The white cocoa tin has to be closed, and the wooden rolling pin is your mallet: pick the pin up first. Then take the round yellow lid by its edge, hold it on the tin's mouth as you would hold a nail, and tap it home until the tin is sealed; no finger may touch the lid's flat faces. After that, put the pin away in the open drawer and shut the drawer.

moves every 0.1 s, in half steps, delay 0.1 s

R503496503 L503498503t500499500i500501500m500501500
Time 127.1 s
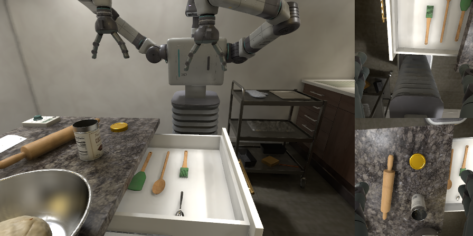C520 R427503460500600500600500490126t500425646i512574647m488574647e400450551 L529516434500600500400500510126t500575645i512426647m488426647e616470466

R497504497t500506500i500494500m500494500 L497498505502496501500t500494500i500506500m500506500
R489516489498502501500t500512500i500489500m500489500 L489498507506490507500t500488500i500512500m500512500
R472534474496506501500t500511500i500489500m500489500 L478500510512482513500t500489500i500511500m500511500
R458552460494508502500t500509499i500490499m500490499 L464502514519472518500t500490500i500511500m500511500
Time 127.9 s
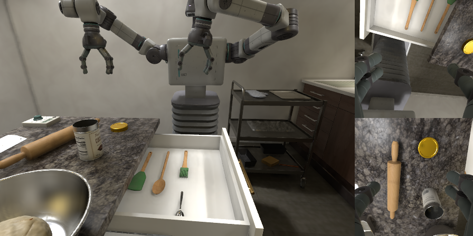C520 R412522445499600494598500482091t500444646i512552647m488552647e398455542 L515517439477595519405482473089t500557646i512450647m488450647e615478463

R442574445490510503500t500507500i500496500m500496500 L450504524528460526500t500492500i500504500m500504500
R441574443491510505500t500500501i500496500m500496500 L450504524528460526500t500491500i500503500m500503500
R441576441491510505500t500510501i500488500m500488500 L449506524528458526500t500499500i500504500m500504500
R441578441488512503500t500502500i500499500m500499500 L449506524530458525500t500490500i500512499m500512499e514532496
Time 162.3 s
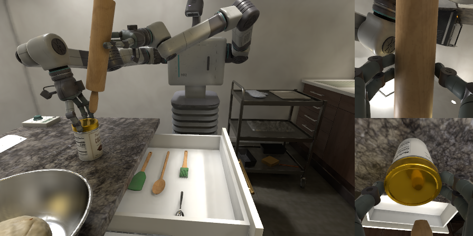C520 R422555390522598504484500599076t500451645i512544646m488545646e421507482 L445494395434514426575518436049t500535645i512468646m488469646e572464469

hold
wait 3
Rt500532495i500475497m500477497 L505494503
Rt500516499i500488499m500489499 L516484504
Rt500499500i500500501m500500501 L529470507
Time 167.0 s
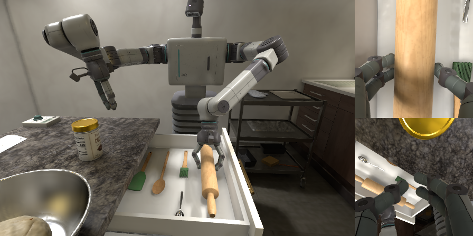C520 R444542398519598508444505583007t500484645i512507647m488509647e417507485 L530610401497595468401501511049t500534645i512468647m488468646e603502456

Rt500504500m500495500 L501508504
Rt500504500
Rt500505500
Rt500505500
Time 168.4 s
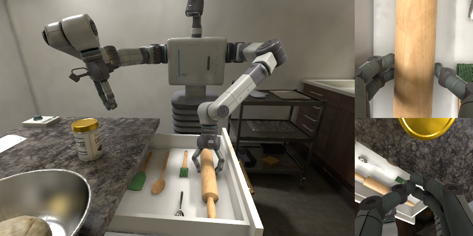C520 R444542398519598508444505583000t500494644i512503646m488503647e417507484 L530613401497595468401501511049t500534645i512468647m488468646e602505456

L503504503
R503496503 L501506502
L501506502
L501506504
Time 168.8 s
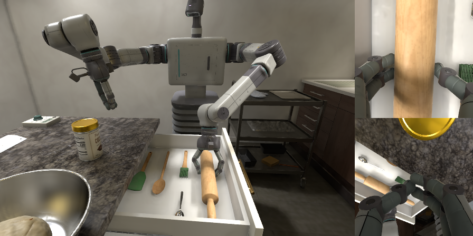C520 R444542398519598508444505583000t500494644i512503646m488503646e417507484 L530615401497595468401501511049t500534645i512468647m488468646e601506456

L503506503
L503494503
hold
hold
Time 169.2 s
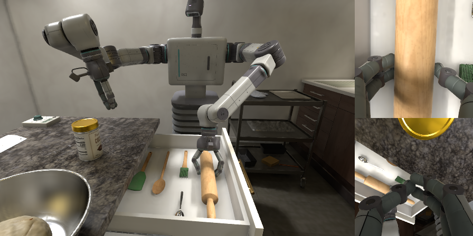C520 R444542398519598508444505583000t500494644i512503646m488503646e417507484 L530615401497595468401501511049t500534645i512468646m488468646e601506456

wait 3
L502496501t500482496i500514497m500514497
Lt500497500i500503500m500502500
Lt500501500i500499500m500499500
Lt500501500i500499500m500499500
L503498503t500501500i500498500m500498500
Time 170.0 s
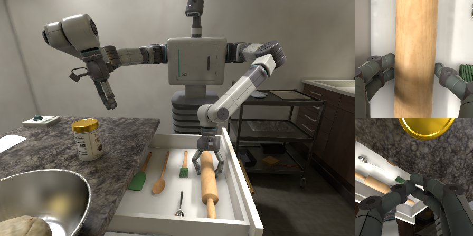C520 R444542398519598508444505583000t500494644i512503646m488503646e417507484 L530615401497595467401501511053t500537645i512466647m488466647e601506456

Lt500502500i500498500m500498500
Lt500507500i500492500m500492500
Lt500510500i500491500m500490500
Lt500507500m500492500
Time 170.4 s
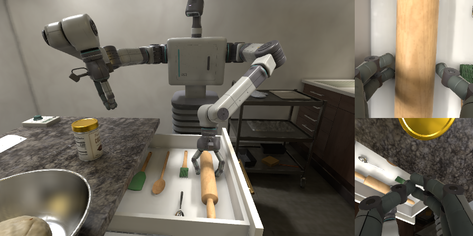C520 R444542398519598508444505583000t500494644i512503646m488503646e417507484 L530615401497595468401501511066t500543646i512460647m488460647e601506456

Lt500502500
hold
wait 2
R508498506500496500500
R521502509498490501500 L501496502
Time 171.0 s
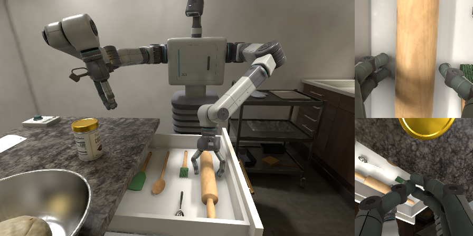C520 R444542398519598508444505582000t500494644i512503646m488503646e417507484 L530615401497595468401501511072t500545646i512457647m488456647e601506456

R544510517498478501500 L501494502
R568516523496466501500 L501486502
R589524530496456499500 L501464502
R604528534494448500500 L499436502
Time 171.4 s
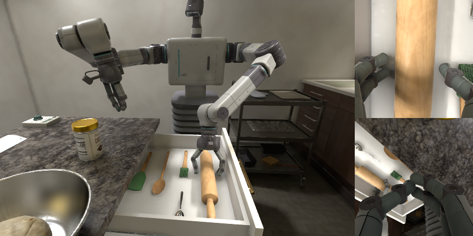C520 R456546402517598509427507568000t500494644i512503646m488503646e418510484 L530612401497595468401501511072t500545646i512457647m488456647e602505456

R609528537494444500500 L496408501
R610528539494444500500 L499392502
R606528538494446500500 L507390502
R605528536494446500500 L523404500
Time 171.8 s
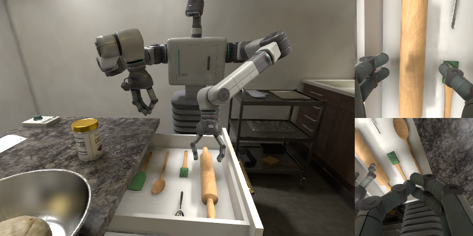C520 R478553410513599511406509534000t500494644i512503646m488503646e422515482 L530592401497594467401500511072t500545646i512457647m488456647e607494458

R607528535494444500500 L551426497e549464514
R609528537494444500500 L581450493e567472519
R607528535494446500500 L603470491e579484524
R609530537494444500500 L615476488e587490530
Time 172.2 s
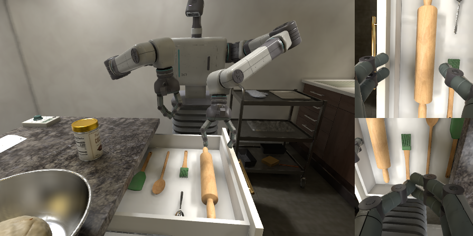C520 R500559417509599511401509494000t500494644i512503646m488503646e431518478 L544581400497594467401500511072t500545646i512457647m488456647e621487462

R605526536494446500500 L617480489
R606532540494444500500 L620484490
R606528538494446500500 L618482491
R603530536494446500500 L615482490
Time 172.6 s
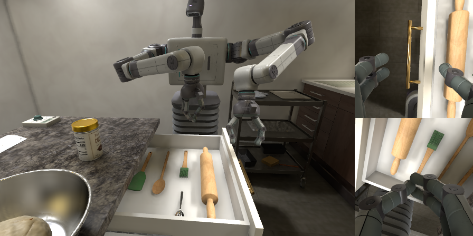C520 R522566424504599509410508456000t500494644i512503646m488503646e443520473 L568578398496594467401500511072t500545646i512457647m488456647e639486471

R603532534494444500500 L617480489
R599536535494446500500 L613482490
R599538537494446500500 L613482490
R597542536494446500500 L609482491
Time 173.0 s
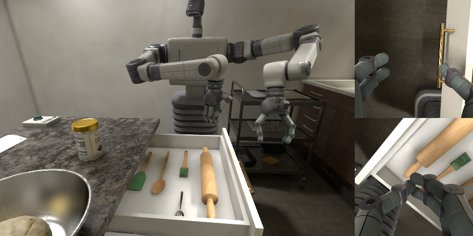C520 R543574431501600506435505424000t500494644i512503646m488503646e459522471 L593575395497595468401500511072t500545646i512457647m488456647e654489482

R594544535494446500500 L597482492
R594546535494446500500 L577484494
R592546535493446498500 L548488495
R583552531495450497500 L522492498
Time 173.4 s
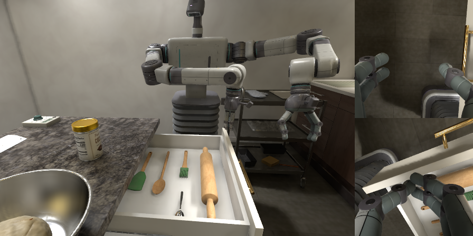C520 R563584438499600502468502405000t500494644i512503646m488503646e476524472 L610572394496595468401500511072t500545646i512457647m488456647e661492489

R565566526496460499500
R539574521496472499500e546536519 L499496502
R508576512
R482570509
